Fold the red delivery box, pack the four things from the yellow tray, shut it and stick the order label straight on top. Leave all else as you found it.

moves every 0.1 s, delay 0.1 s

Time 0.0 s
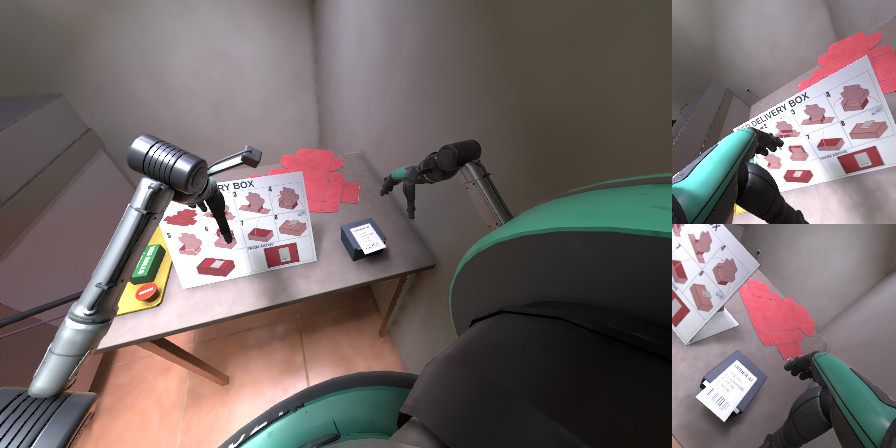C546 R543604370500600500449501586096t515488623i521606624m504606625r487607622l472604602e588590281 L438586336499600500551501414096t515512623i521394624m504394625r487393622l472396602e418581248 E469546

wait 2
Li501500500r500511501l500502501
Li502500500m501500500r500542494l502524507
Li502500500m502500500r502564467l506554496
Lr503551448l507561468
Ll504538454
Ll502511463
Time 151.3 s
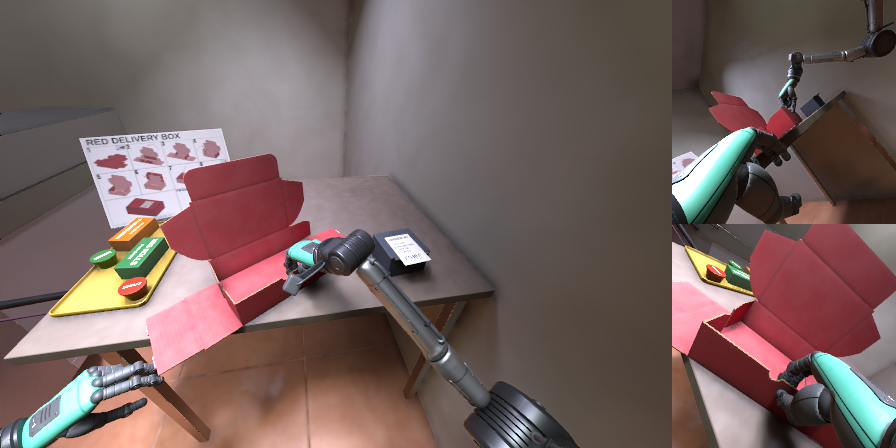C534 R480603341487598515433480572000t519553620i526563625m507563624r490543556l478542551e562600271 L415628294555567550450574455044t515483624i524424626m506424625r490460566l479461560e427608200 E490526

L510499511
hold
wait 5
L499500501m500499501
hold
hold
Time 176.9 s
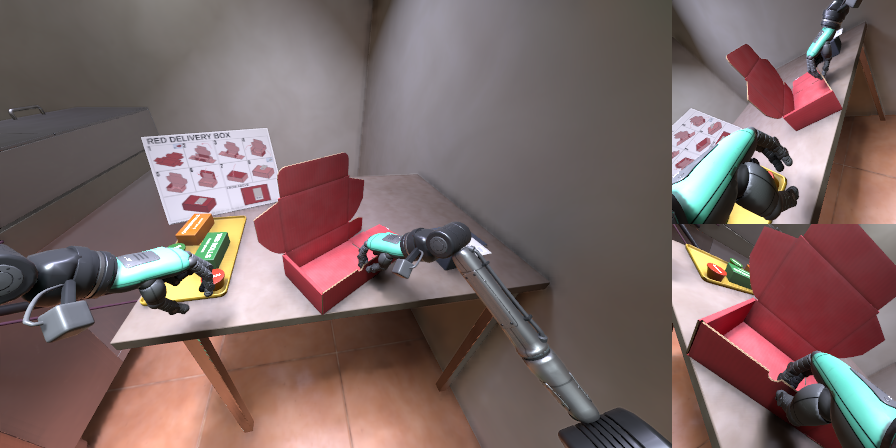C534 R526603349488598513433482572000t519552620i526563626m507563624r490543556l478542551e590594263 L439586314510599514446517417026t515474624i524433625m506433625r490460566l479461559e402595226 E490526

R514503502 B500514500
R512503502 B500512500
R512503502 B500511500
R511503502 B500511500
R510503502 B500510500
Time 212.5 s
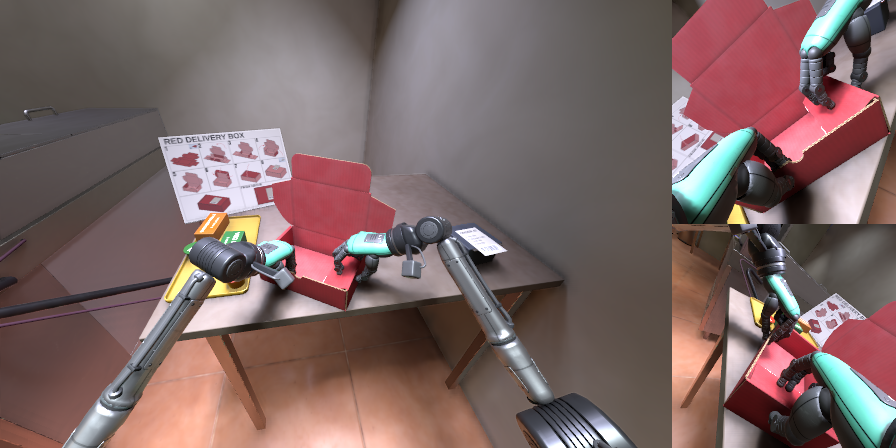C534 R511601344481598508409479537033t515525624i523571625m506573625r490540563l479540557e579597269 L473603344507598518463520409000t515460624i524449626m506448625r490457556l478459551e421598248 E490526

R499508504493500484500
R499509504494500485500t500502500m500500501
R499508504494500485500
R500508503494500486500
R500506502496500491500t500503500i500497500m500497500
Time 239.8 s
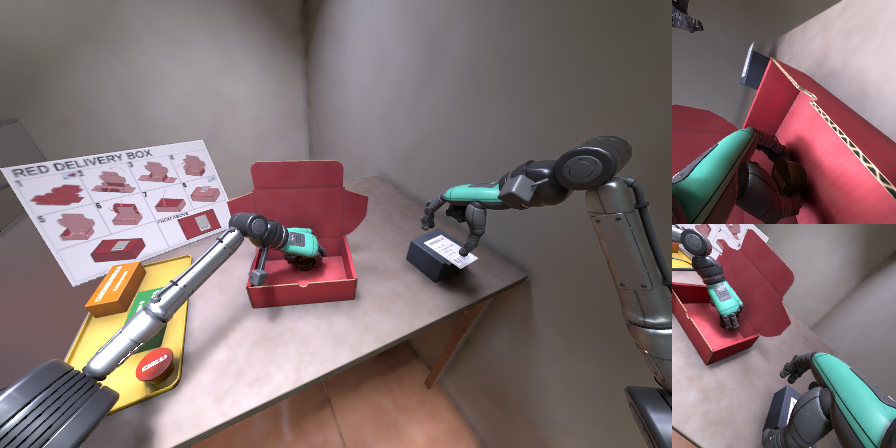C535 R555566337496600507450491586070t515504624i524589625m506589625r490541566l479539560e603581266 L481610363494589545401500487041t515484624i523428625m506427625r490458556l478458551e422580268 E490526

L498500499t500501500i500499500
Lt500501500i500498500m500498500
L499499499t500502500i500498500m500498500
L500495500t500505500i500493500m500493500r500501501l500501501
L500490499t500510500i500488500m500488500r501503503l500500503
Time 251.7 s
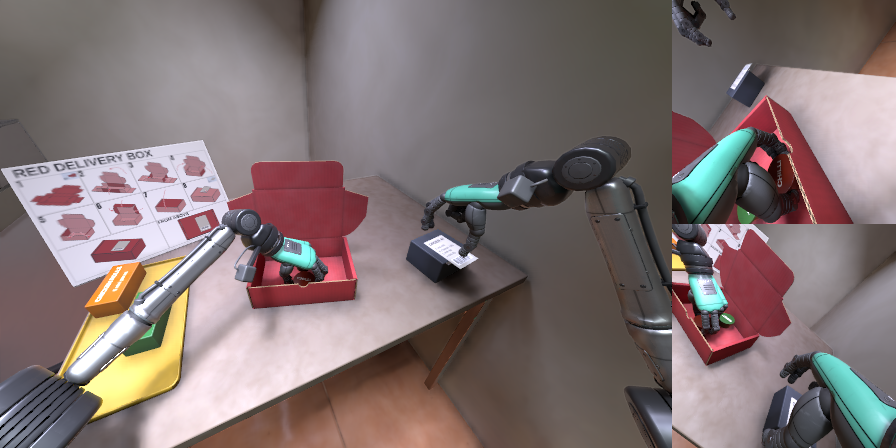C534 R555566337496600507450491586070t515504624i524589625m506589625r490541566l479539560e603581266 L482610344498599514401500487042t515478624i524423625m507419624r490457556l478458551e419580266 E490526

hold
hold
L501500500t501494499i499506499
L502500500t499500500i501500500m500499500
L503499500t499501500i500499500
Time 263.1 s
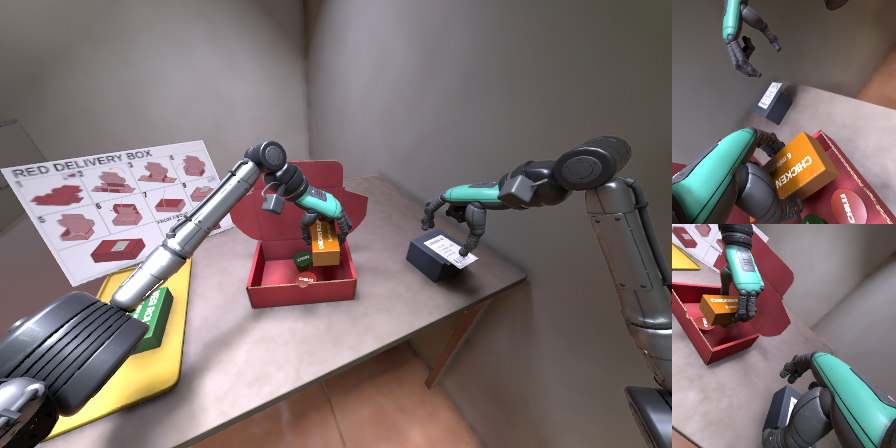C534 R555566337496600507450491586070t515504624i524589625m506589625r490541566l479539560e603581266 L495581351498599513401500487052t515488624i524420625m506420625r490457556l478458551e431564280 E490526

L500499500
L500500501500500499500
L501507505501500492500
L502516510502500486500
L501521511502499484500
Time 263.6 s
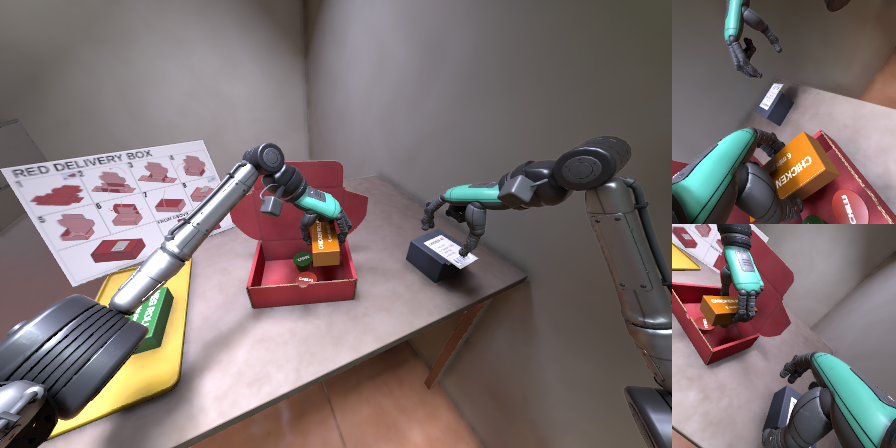C534 R555566337495600507450491586070t515504624i524589625m506589625r490541566l479539560e603581266 L496582352502599514401504488052t515488624i524420625m506420625r490457556l478458551e430566279 E490526

L501522508502500485500
L501522504502500488500
L500521501502500491500
L500519500501500494500
L500517500
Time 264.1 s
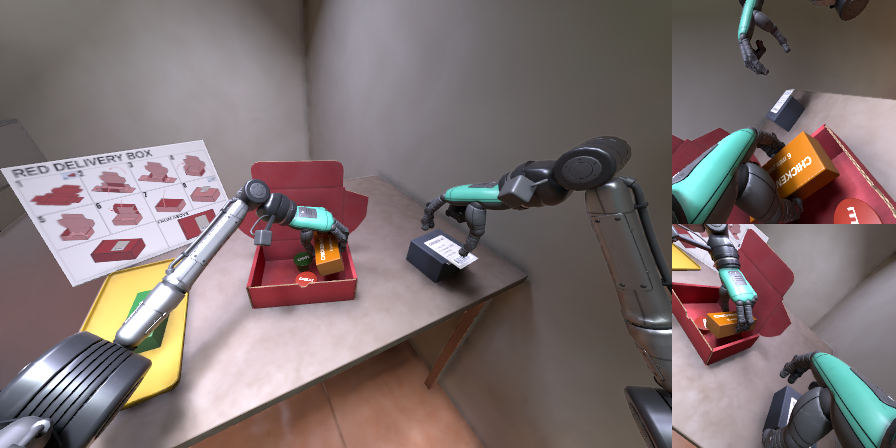C534 R555566337495600507450491586070t515504624i524589625m506589625r490541566l479539560e603581266 L497594356527595518405529488052t515488624i524420625m506420625r490457556l478458551e431577273 E490526

L501515499500500499500
L500513499500500501500
L499512499500500503500
L499511500500500504500
L499510499499500505500
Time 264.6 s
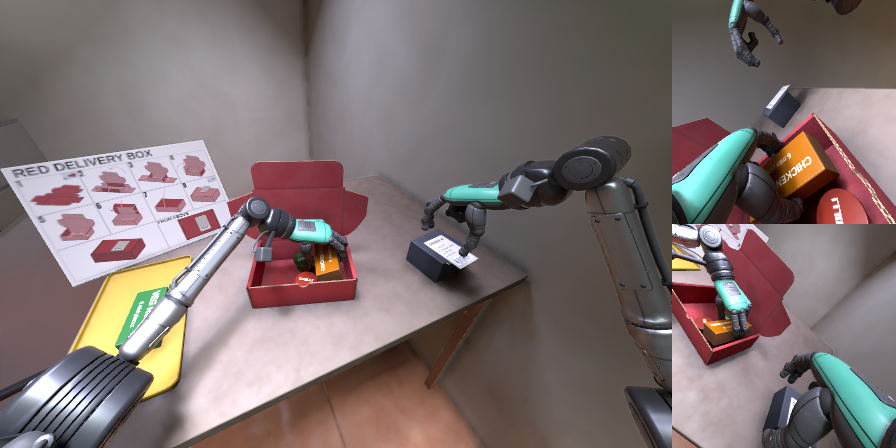C534 R555566337495600507450491586070t515504624i524589625m506589625r490541566l479539560e603581266 L497601356526595517405529488052t515488624i524420625m506420625r490457556l478458551e431579272 E490526

L499509500499500506500
L499507500499500507500
L499507499500500507500
L499506499499500507500
L499506499499500506500
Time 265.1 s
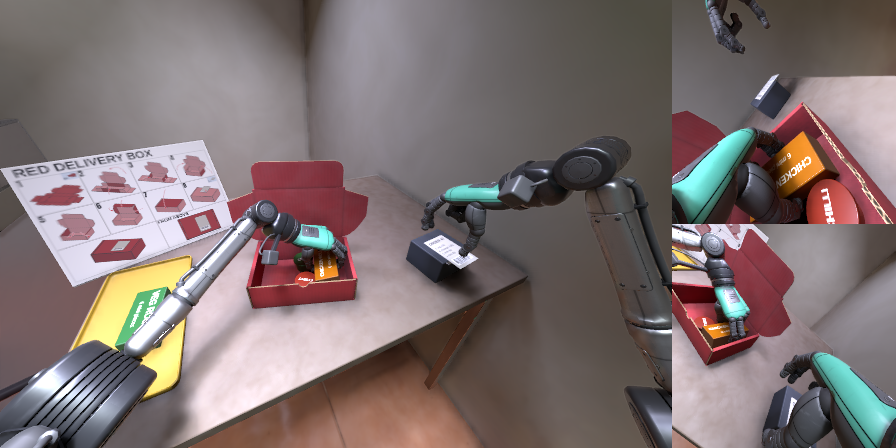C534 R555566337496600507450491586070t515504624i524589625m506589625r490541566l479539560e603581266 L496607356515598516402517488052t515488624i524420625m506420625r490457556l478458551e432577273 E490526

L500502500500500504500
L500501500500500502500
L501499500
hold
hold
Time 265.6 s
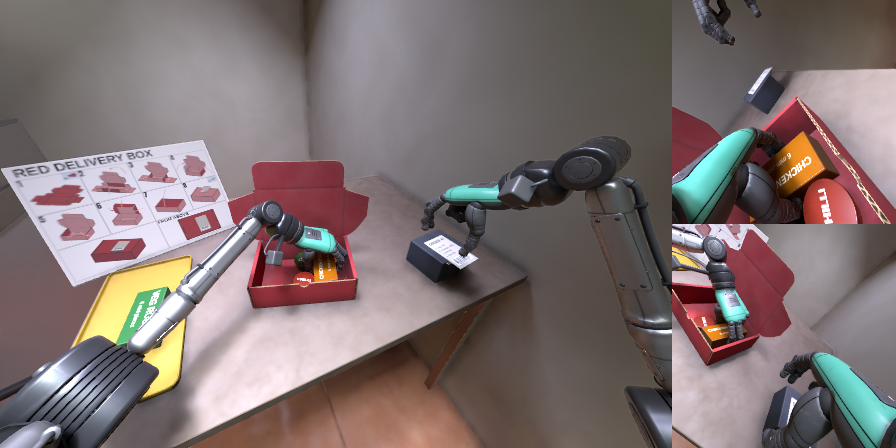C534 R555566337496600507450491586070t515504624i524589625m506589625r490541566l479539560e603581266 L496608356510598515402512487052t515488624i524420625m506420625r490457556l478458551e433576274 E490526

hold
L500499499t501492500i499504500m500503500
Lt500499500i500501500m500501500
Lt500501500i500499500m500499500
Lt500501500i500498500m500498500
Lt500501500i500498500m500497500
L500500500t500502500i500497500m500497500
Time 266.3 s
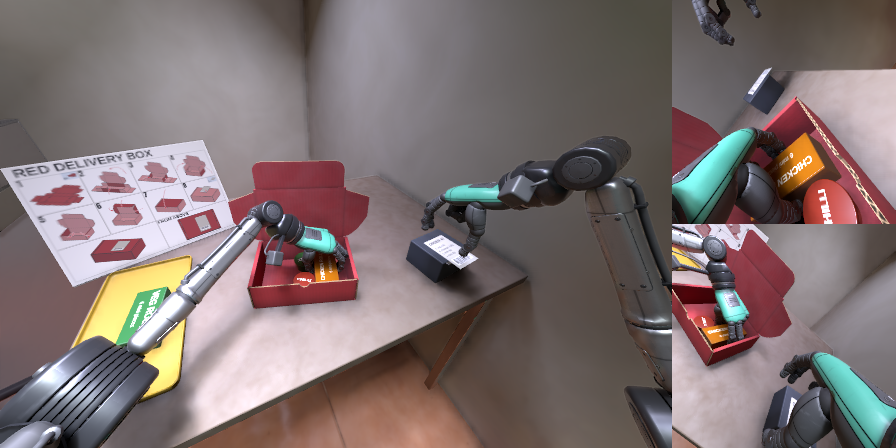C534 R555566337496600507450491586070t515504624i524589625m506589625r490541566l479539560e603581266 L496608356510598515402512487058t515490624i524418625m506417626r490457556l478458551e433577274 E490526

Lt500505500i500495500m500494500r500500503l501502502
Lt500504500m500494499r500501504l500501503
Lt500502500m500494499r501503505l501502506
Lm500496499r500502505l500500504
Lm500497500r500500504l500500502
L500499499r500499503l500500502
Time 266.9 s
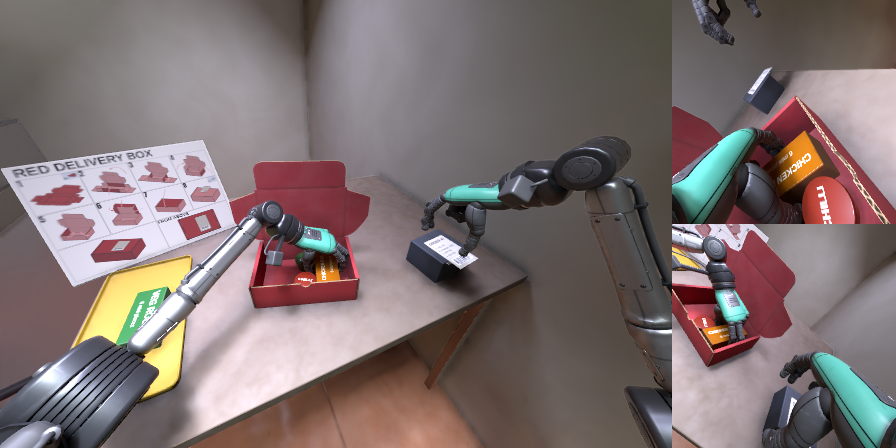C534 R555566337496600507450491586070t515504624i524589625m506589625r490541566l479539560e603581266 L496608356510598515402512487067t515494624i524413625m506411625r490460562l478460557e433577274 E490526

Lm500499500r500500502
Lr500500502
L499498500m500501500l501500501
L499494500r500500501
L499489500m500502500
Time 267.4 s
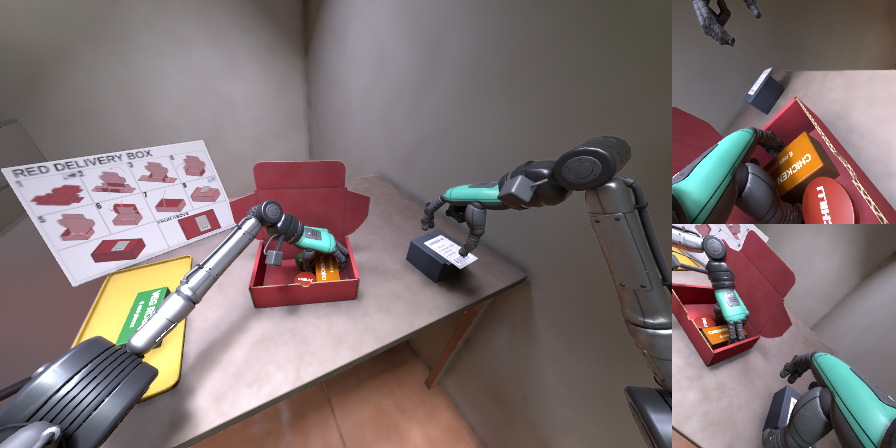C534 R555566337496600507450491586070t515504624i524589625m506589625r490541566l479539560e603581266 L496607356510598515402512487067t515494624i524413625m506411625r490459566l479460559e432576274 E490526

L499485499l500501501
L498482499e494493503
L497478498
L496474496
L497468493
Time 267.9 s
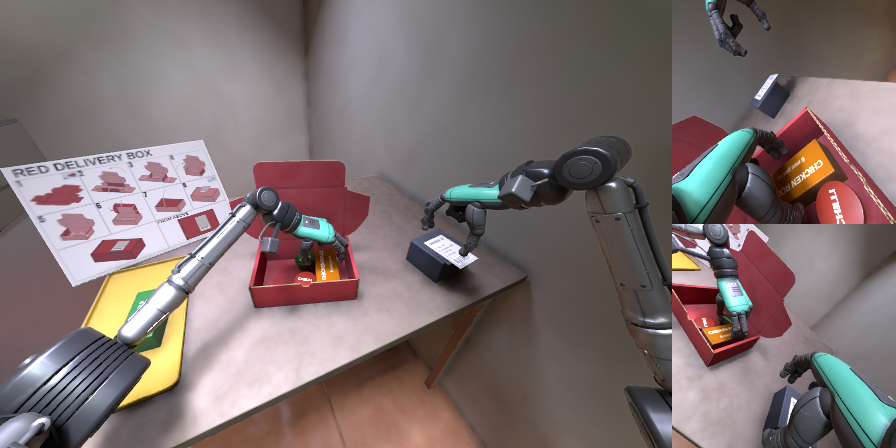C535 R555566337495600507450491586070t515504624i524589625m506589625r490541566l479539560e603581266 L495597355510598515402512487066t515494624i524413625m506412625r490459566l478461560e430573275 E490526

L496464491
L495461490
L496468492
L498483496
L500496499
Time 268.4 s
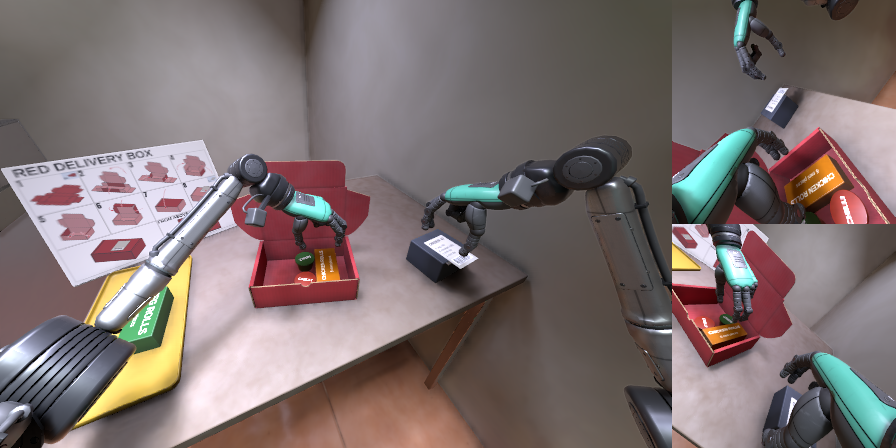C534 R555566337495600507450491586070t515504624i524589625m506589625r490541566l479539560e603581266 L493582351510598516402512487066t515494624i524413625m506412625r490459566l478461560e427569276 E490526

hold
hold
L480501492500499501500t500505500i500494500m500495500
L459502485500497502500t500508500i500492500m500493500
L447503481499496502500
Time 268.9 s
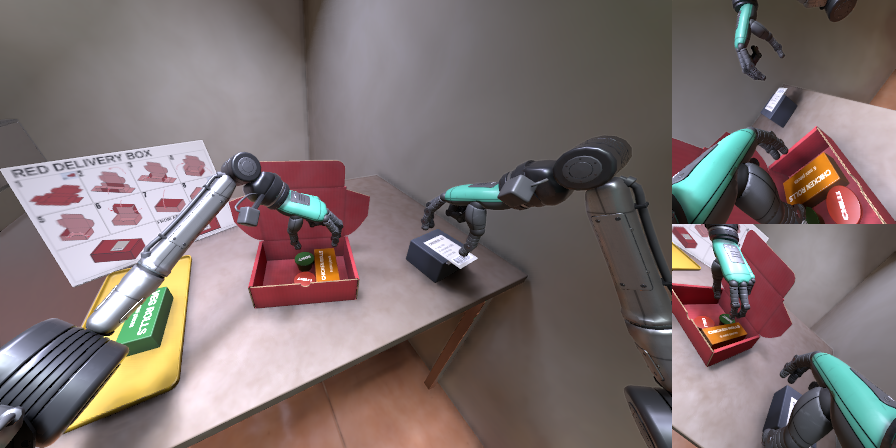C535 R555566337495600507450491586070t515504624i524589625m506589625r490541566l479539560e603581266 L488582349509598515402511486072t515496624i524410625m506410625r490459566l478461560e425570275 E490526

L448503481499496502500
L449503481499496502500
L450503481499496502500
L450504481499497502500
L449504481499497502500
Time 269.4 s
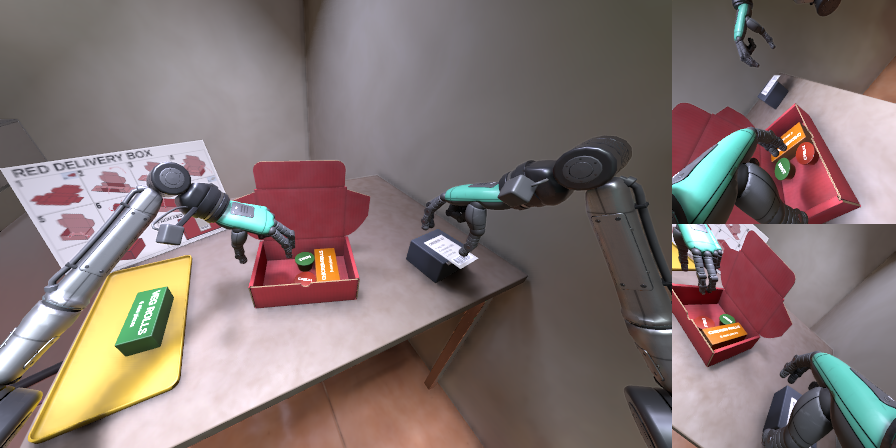C535 R555566337495600507450491586070t515504624i524589625m506589625r490541566l479539560e603581266 L459584339505599515403508479082t515502624i524405625m506405625r490459566l478461560e404575260 E490526

L449503481499497502500e471497472
L449503481499496503500
L450503482499496503500
L450504482499496502500
L450503482499497502500
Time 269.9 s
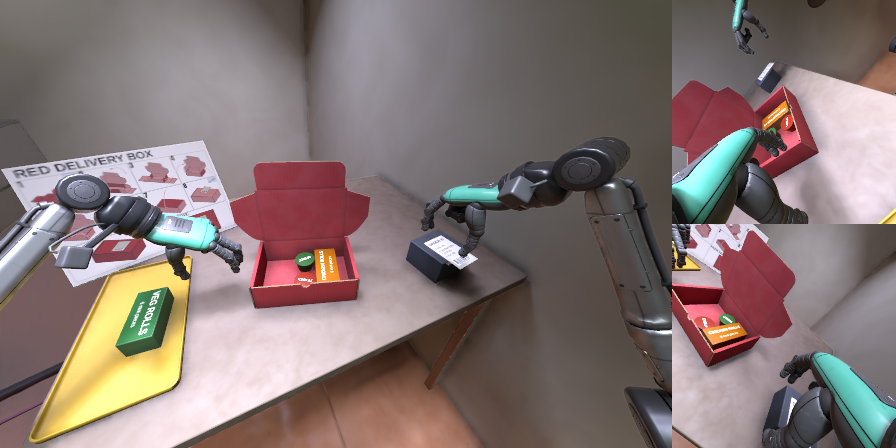C534 R555567337495600507450491586070t515504624i524589625m506589625r490541566l479539560e603581266 L433586329500599514404504472082t515502624i524405625m506405625r490459566l478461560e391574246 E490526

L450503481499497502500
L450503481499496502500
L452505482499496502500
L461514486499497502500
L473523490499498502500
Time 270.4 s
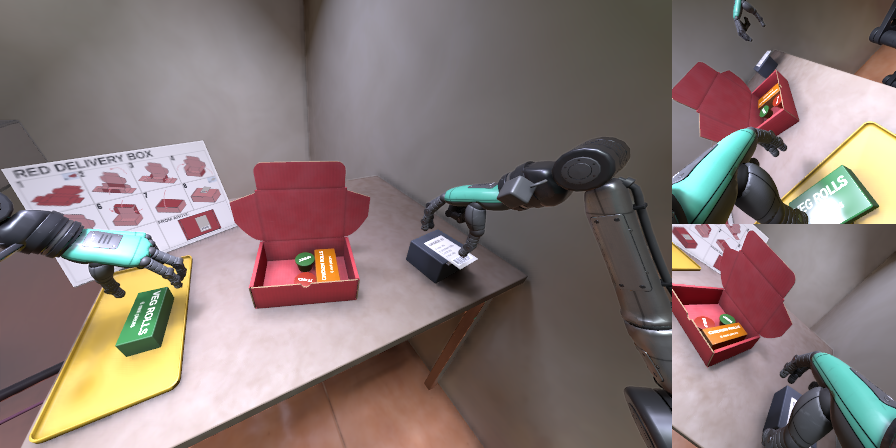C534 R555567337495600507450491586070t515504624i524589625m506589625r490541566l479539560e603581266 L408590321496599513406501466082t515502624i524405625m506405625r490459566l478461560e383571232 E490526

L486519495
hold
hold
hold
hold
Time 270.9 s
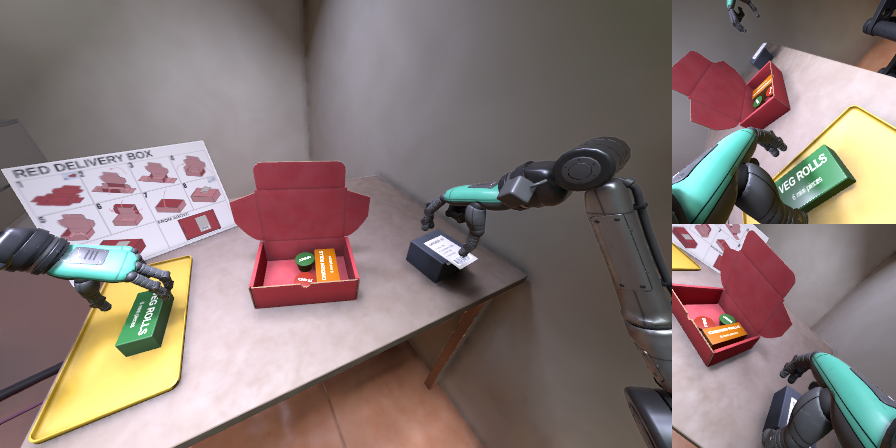C534 R555567337495600507450491586070t515504624i524589625m506589625r490541566l479539560e603581266 L405594319495599513406500465082t515502624i524405625m506405625r490459566l478461560e382571229 E490526

L500509499
L500519499
L500521499
L500518500
L501516500
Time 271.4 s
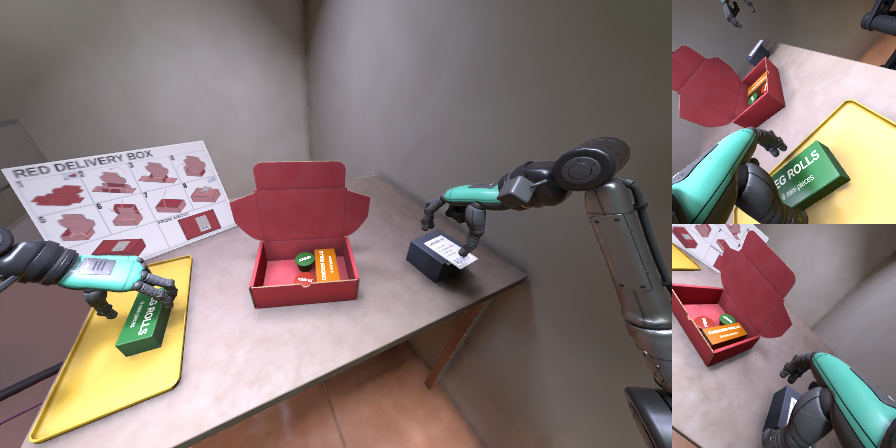C534 R555567337496600507450491586070t515504624i524589625m506589625r490541566l479539560e603581266 L405601319495599513406500465082t515502624i524405625m506405625r490459566l478461560e383573227 E490526

L501516500
L500515500
L499515500
L500510499
hold
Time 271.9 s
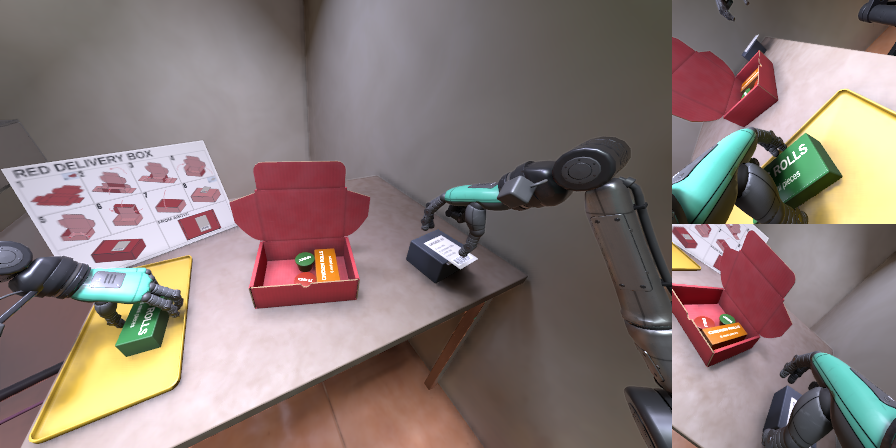C534 R555567337496600507450491586070t515504624i524589625m506589625r490541566l479539560e603581266 L405610319495599512406500465082t515502624i524405625m506405625r490459566l478461560e384575226 E490526

hold
hold
Lt500497500i500503500m500503500
Lt500495500i500505500m500505500
Lt500495500i500505500m500505500
Lt500495500i500505500m500505500
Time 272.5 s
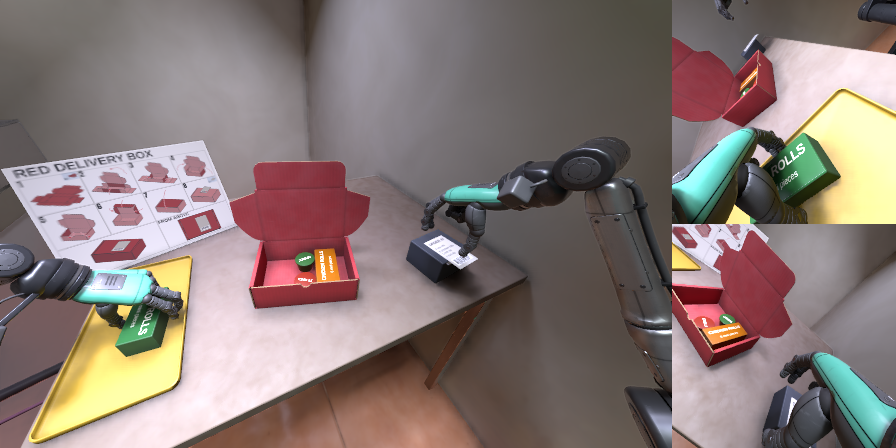C534 R555567337496600507450491586070t515504624i524589625m506589625r490541566l479539560e603581266 L405609319495599513406500465073t515498624i524410625m506409625r490459566l478461560e384575226 E490526

Lt500495500i500505500m500505500
Lt500495500i500505500m500505500
Lt500495500i500505500m500505500
L500500500t500496500i500505500m500505500
Lt500496500i500505500m500505500
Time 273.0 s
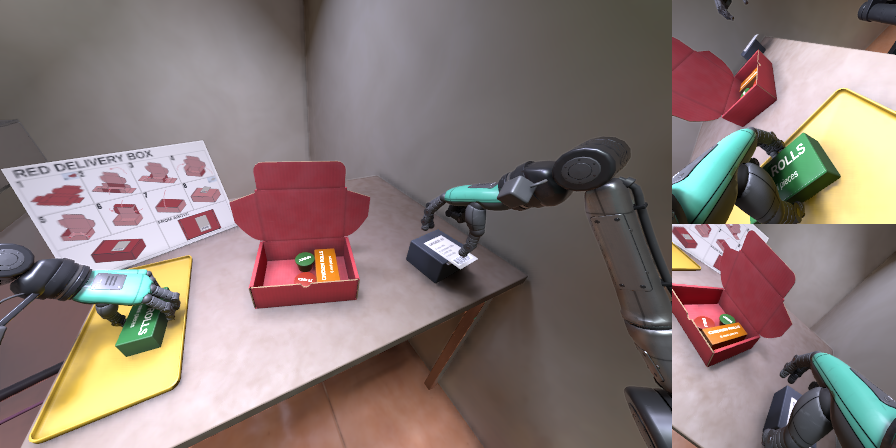C534 R555567337496600507450491586070t515504624i524589625m506589625r490541566l479539560e603581266 L405609319495599513406500465059t515491624i524417625m506417625r490459566l478461560e384575226 E490526

Lt500496500i500505500m500505500
Lt500501500i500505500m500505500
Lt500497500i500501500m500501500
Lt501490500i500502500m500502500r500500498l501499498
Lt501483499i499504500m500504499r500500497
Li499506500m500505499l501500497
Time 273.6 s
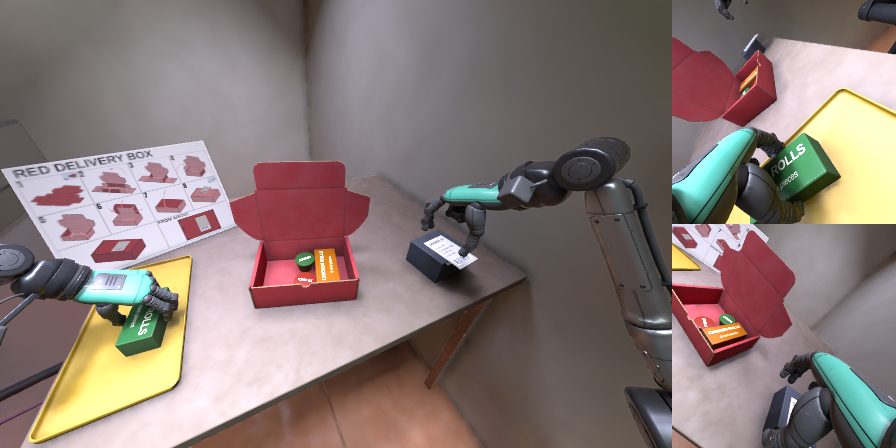C534 R555567337496600507450491586070t515504624i524589625m506589625r490541566l479539560e603581266 L405609319495599513406500465054t515490625i524420625m506420625r490459565l479461559e384575226 E490526

Lt501485498i499508499m500508498r500500497l501500497
Li500509498r500500497
Li500509499l500500498
Lt500485498r500500497l500500498
hold
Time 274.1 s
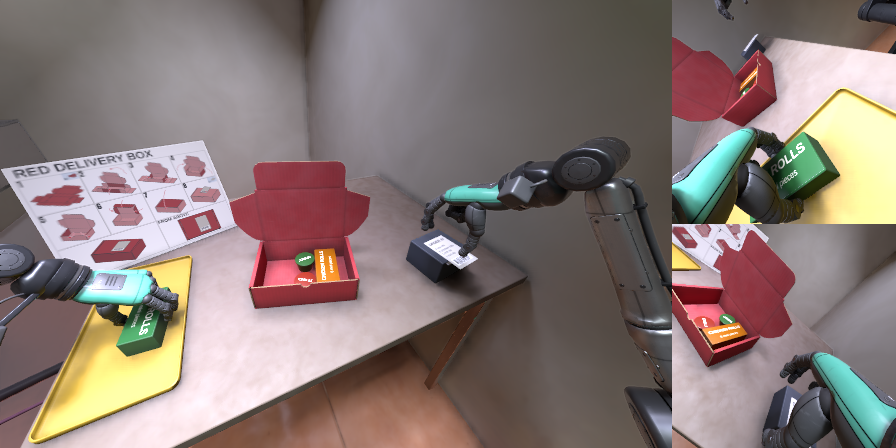C534 R555567337496600507450491586070t515504624i524589625m506589625r490541566l479539560e603581266 L405610319495599513406500465053t515488624i524421625m506421625r490460560l479461554e384575226 E490526

Li499508499r500499497l500499498
hold
hold
L500487500r500499498l500499499
L500474500
L500461500501500500500
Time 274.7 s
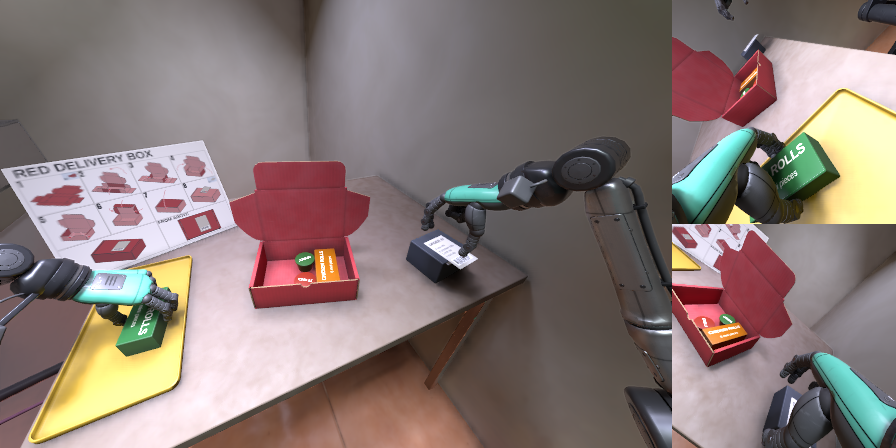C534 R555567337496600507450491586070t515504624i524589625m506589625r490541566l479539560e603581266 L405607319495599513406500465052t515489624i524421625m506421625r490458557l478459552e383574226 E490526

L501455500t502484498r499499499l500499499
L507453503500501500500
L515459507500502500500
L530473513500503500500
L542486518500504500500
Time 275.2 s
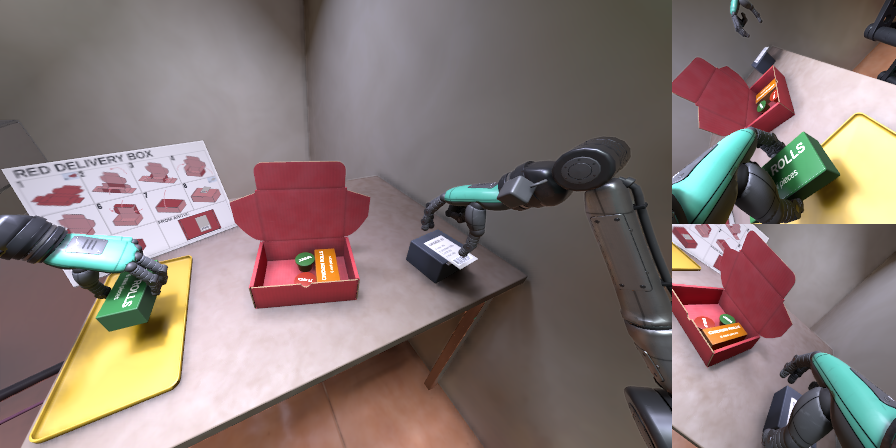C534 R555567337496600507450491586070t515504624i524589625m506589625r490541566l479539560e603581266 L408587320495599513406500466052t515488624i524421625m506421625r490457556l478458551e383570232 E490526

L550494521500505500500
L551496523500505500500
L552496523500505500500
L552496523501505499500
L553497522501505499500t500485499
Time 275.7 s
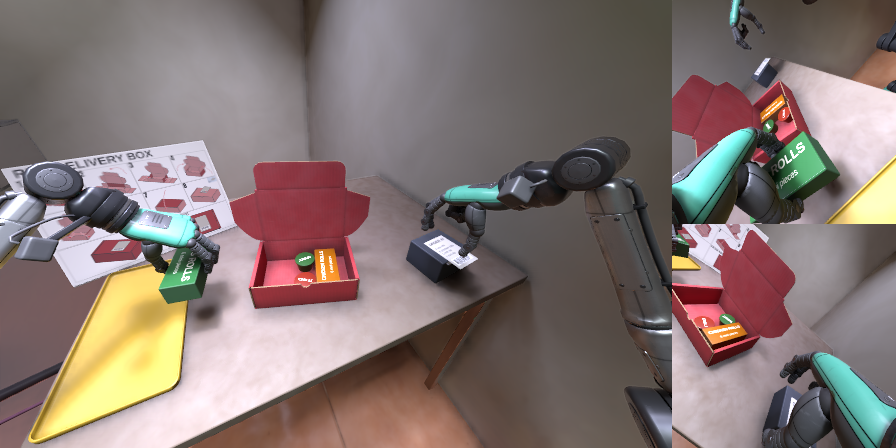C534 R555567337496600507450491586070t515504624i524589625m506589625r490541566l479539560e603581266 L434583332496599513403499475052t515488624i524421625m506421625r490457556l478458551e395572253 E490526

L552497522500505500500
L552497523500505500500
L553496523501505499500
L553496523501505499500
L549496521501504500500
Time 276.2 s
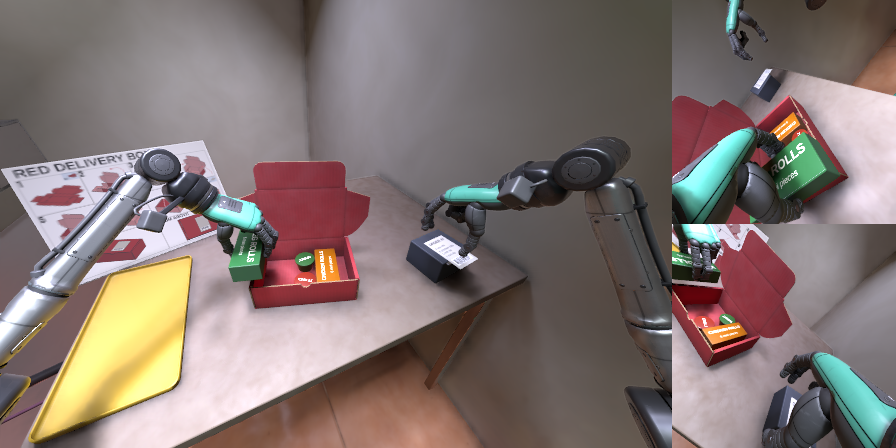C534 R555567337496600507450491586070t515504624i524589625m506589625r490541566l479539560e603581266 L462582344498599513401500484053t515489625i524421625m506421625r490457556l478458551e411569269 E490526

L531498513501503500500
L512499505
L500499500
hold
hold
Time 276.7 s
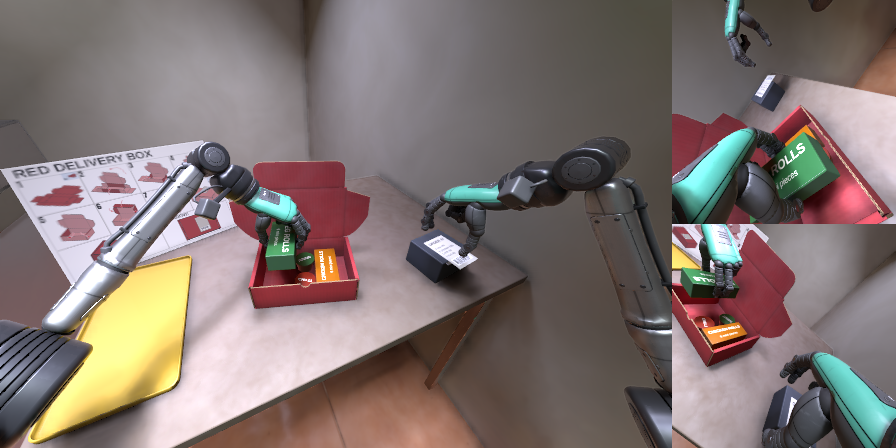C534 R555567337496600507450491586070t515504624i524589625m506589625r490541566l479539560e603581266 L472581348498599514401500488053t515488625i524421625m506421625r490457556l478458551e417567273 E490526

hold
L497508505499499506500
L493517509498498512500
L493521510498498515500
L495521507499499513500
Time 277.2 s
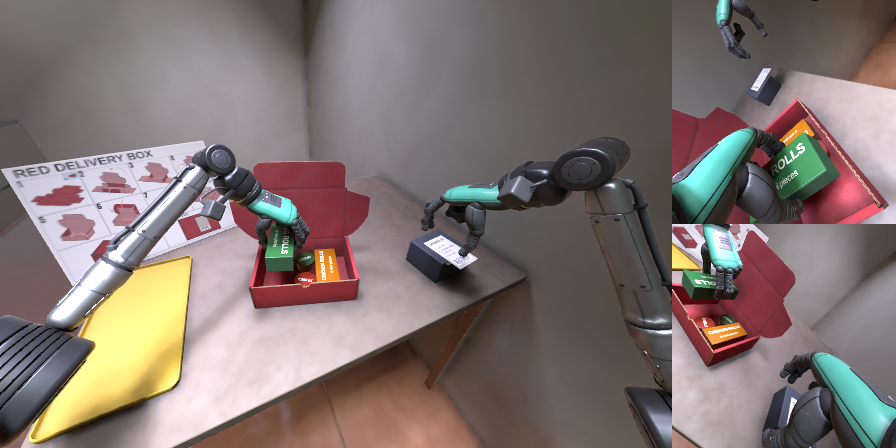C534 R555567337496600507450491586070t515504624i524589625m506589625r490541566l479539560e603581266 L470586351487598512402489486053t515488625i524421625m506421625r490457556l478458551e419565275 E490526

L498521504499500511500
L499521501499500509500
L500518499500500506500
L500517499500500503500
L500515500
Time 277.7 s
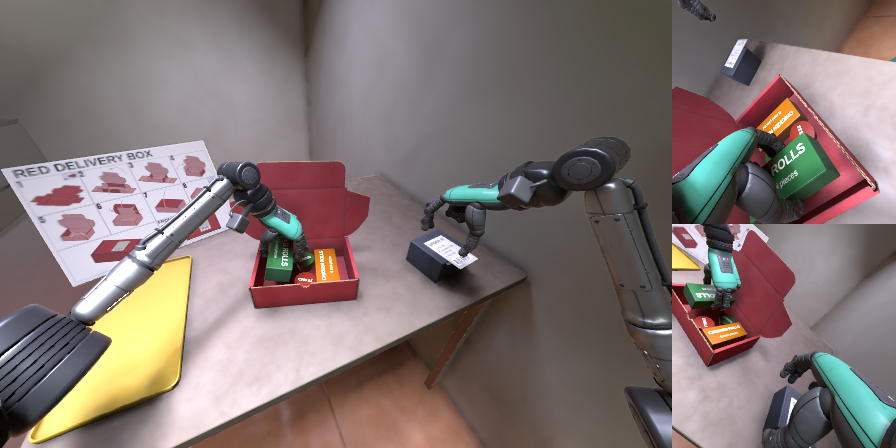C534 R555567337496600507450491586070t515504624i524589625m506589625r490541566l479539560e603581266 L468596352472595511405473486053t515488625i524421625m506421625r490457556l478458551e421566276 E490526

L501513500500500499500
L501511499501500497500
L500510499501500496500
L501510500501500495500
L501509500501500495500
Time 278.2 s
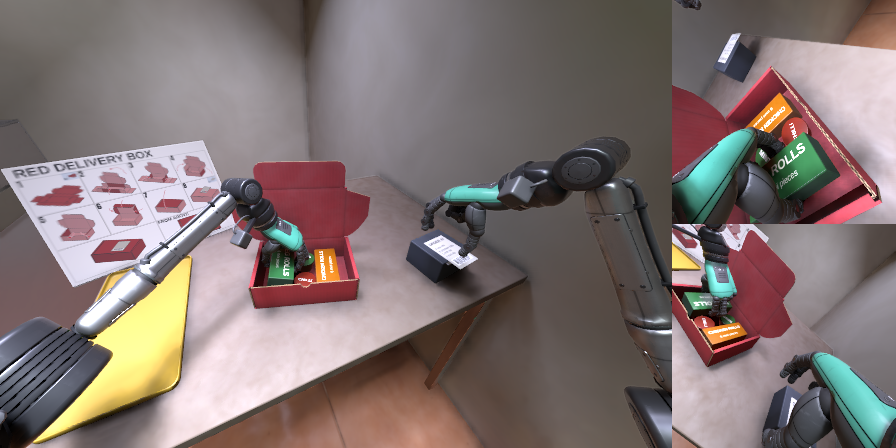C534 R555567337496600507450491586070t515504624i524589625m506589625r490541566l479539560e603581266 L469603352475596511404477486053t515488625i524421625m506421625r490457556l478458551e421570274 E490526

L501509500501500494500
L500507500501500494500
L500506500501499494500
L500506499500500494500
L501504500500500496500
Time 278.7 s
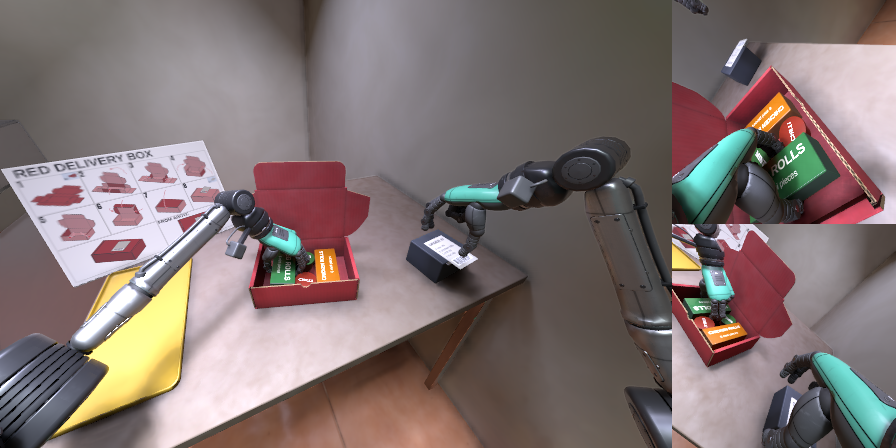C534 R555567337496600507450491586070t515504624i524589625m506589625r490541566l479539560e603581266 L470607353485598513402487485053t515489625i524421625m506421625r490457556l478458551e420574271 E490526

hold
hold
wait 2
L500499499t501488499i500505500m500505500
Lt500496500i500502500m500502500
Lt500501500i500499500m500499500
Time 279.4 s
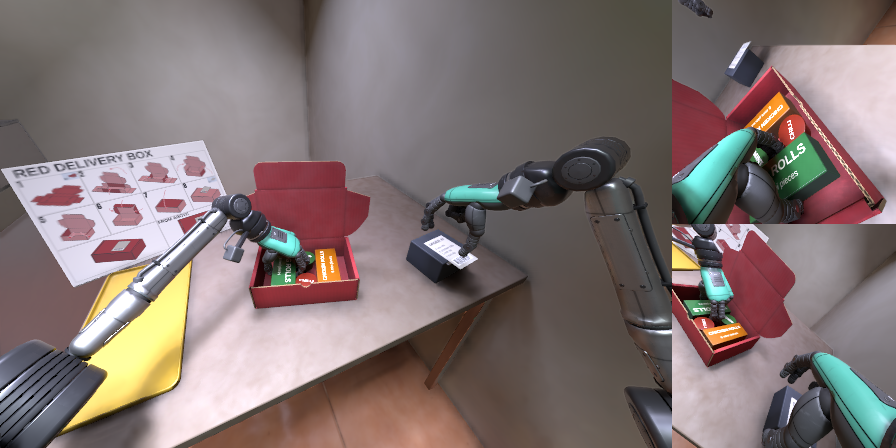C534 R555567337496600507450491586070t515504624i524589625m506589625r490541566l479539560e603581266 L470608352488598513402490485053t515489625i524421625m506421625r490457556l478458551e419574271 E490526

Lt500501500i500499500
Lt500502500i500498500m500498500
Lt500502500i500498500m500498500
L500500500t500505500i500493500m500494500r500501501l500501501
Lt500504500r501503503l500500503
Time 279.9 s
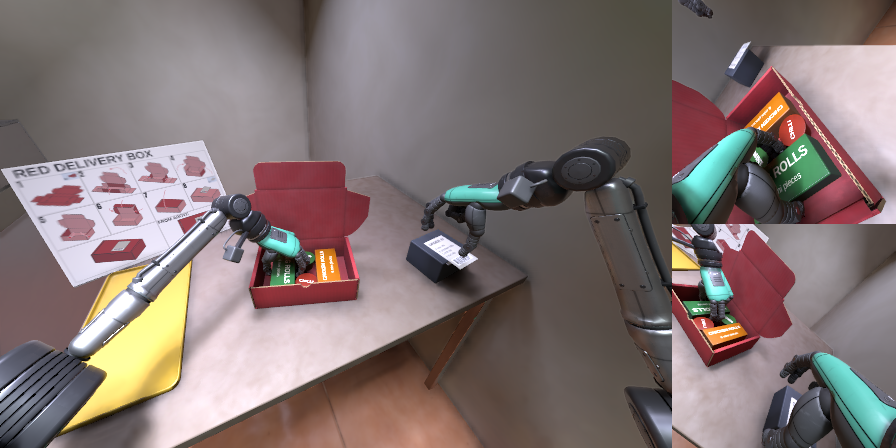C534 R555567337496600507450491586070t515504624i524589625m506589625r490541566l479539560e603581266 L470608352488598513402490485059t515492625i524418626m507418625r490457556l478458551e419574271 E490526

Lt500501500r500502506l500501504
Ll501502506
Lm500499500r500500503
L499499500r500500502l500501502
Lr500500502l500500502
